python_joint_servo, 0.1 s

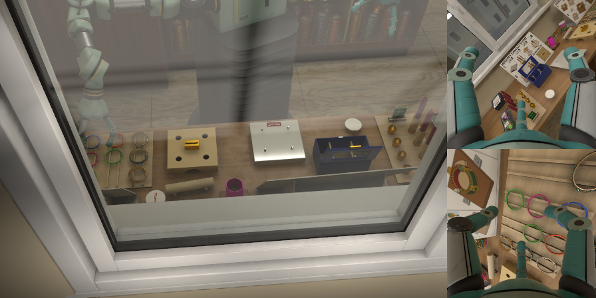R joints 64 108 -72 104 -125 69 28, 337 -695 105, 39 -34 -86, -64 57 -52, 87, tips 0 -51 147, 44 26 147, -45 26 147. L joints 14 70 19 126 131 -54 77, 434 274 350, 60 -79 -7, -79 -59 -15, 142, tips 0 82 147, 71 -41 147, -71 -41 147. Torso joints 254. Base. Camera 1416 -694 1294, -57 24 -78, 41 91 -2
right.servo_j([1.125, 1.879, -1.252, 1.823, -2.190, 1.207, 0.486])
right.gripper.move(0.087)
right.move_thumb(0.000, -0.051, 0.147)
right.move_index(0.044, 0.026, 0.147)
right.move_middle(-0.045, 0.026, 0.147)
left.servo_j([0.253, 1.213, 0.335, 2.193, 2.283, -0.936, 1.342])
left.gripper.move(0.142)
left.move_thumb(0.000, 0.082, 0.147)
left.move_index(0.071, -0.041, 0.147)
left.move_middle(-0.071, -0.041, 0.147)
torso.move(0.254)
base.move(0.000, 0.000, 0.000)

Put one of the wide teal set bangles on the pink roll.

right.servo_j([1.163, 1.951, -1.342, 1.748, -2.109, 1.139, 0.415])
right.move_thumb(0.000, -0.052, 0.147)
right.move_middle(-0.044, 0.026, 0.147)
left.servo_j([0.254, 1.214, 0.333, 2.192, 2.283, -0.935, 1.342])
